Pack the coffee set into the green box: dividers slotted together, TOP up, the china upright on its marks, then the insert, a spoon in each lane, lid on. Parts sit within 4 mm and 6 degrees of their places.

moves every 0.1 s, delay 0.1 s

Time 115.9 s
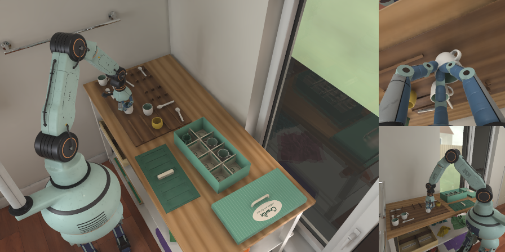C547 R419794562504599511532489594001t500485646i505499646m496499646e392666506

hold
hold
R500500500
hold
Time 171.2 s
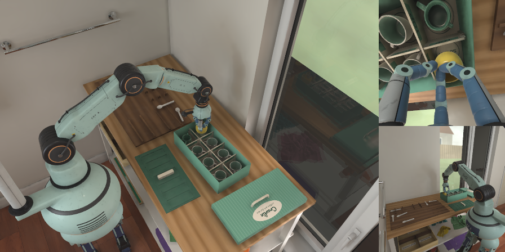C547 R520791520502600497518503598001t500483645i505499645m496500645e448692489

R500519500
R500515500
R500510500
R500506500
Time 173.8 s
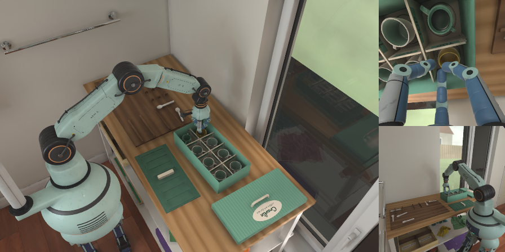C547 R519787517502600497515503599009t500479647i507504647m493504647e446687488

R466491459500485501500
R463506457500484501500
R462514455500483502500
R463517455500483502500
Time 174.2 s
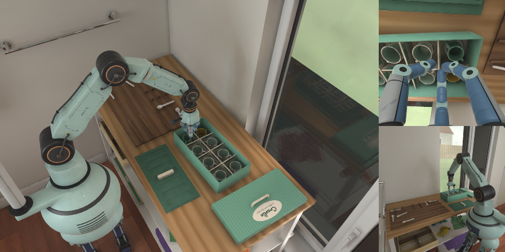C547 R504782501503600498493502600009t500479647i507504647m493504647e436670480

R463518456501483501500
R464517457501484501500
R464517457500484501500
R466518460500485501500
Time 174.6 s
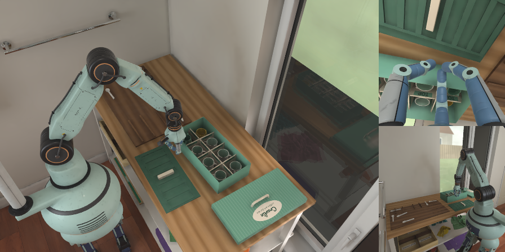C547 R488790481502600500468500595009t500479647i507504647m493504647e431662472

R473519469500488501500
R483521480499492500500
R492517490499496500500
R498509498
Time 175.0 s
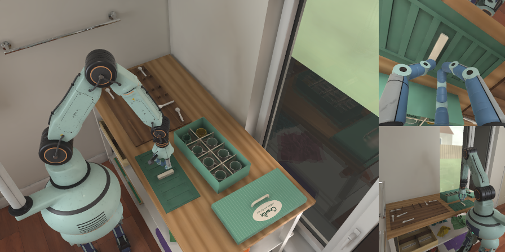C547 R476799467501600501451500587009t500479647i507504647m493504647e432661467

R499504500
hold
hold
hold
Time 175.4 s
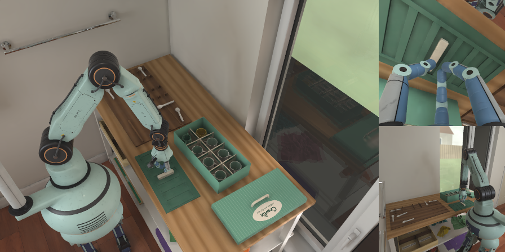C547 R475801467501600500450500587009t500479647i507504647m493504647e433663467

Rt500490500
hold
Rt500490500
Rt500492500
hold
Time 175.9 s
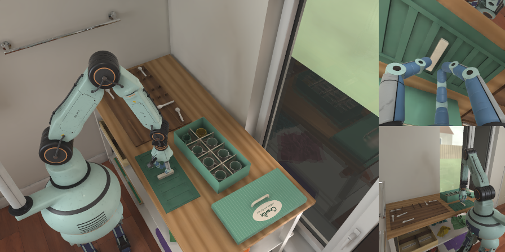C547 R476801467501600500450500587015t500470647i507504647m493504647e433663467

hold
hold
hold
hold
R500507500
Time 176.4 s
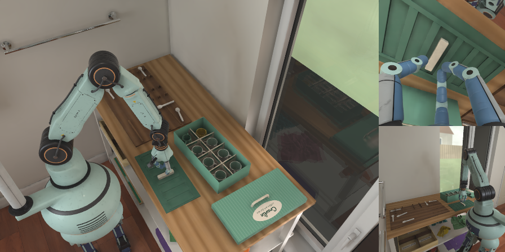C547 R476801467501600500450500587019t500464647i507504647m493504647e433663467

R500514500
R500515500
R500514500
R500512500
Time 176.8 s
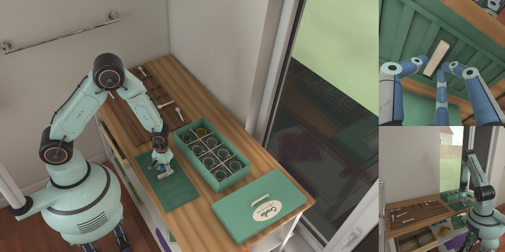C547 R476807467501600500450500587019t500464647i507504647m493504647e436666468

R500510500
R500506500
hold
hold
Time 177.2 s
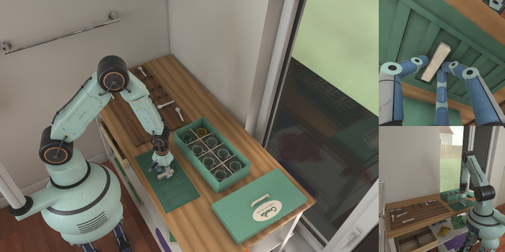C547 R476810467501600500450500587019t500464647i507504647m493504647e439669468

Rt500506500i496498500m504498500
hold
Rt500506500
Rt500502499i497499498m503499498
Rt500511496i486492490m514492490
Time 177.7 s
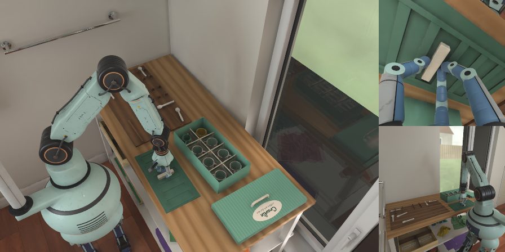C547 R476810467501600500450500587014t500468647i507503648m494503648e439668468

R500501500t500522492i474486480m526486480
Rt500526488i468483472m532483472
hold
hold
hold
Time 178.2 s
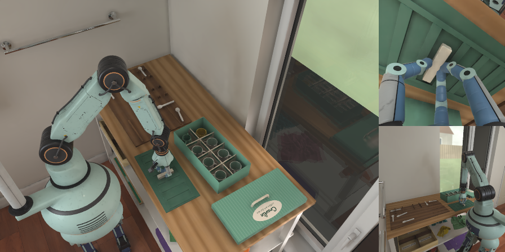C547 R476810467501600500450500587008t500473645i505501646m495501646e440669468

hold
R500499500
R500493500
R500487500t500523489
R500484500
R500483500
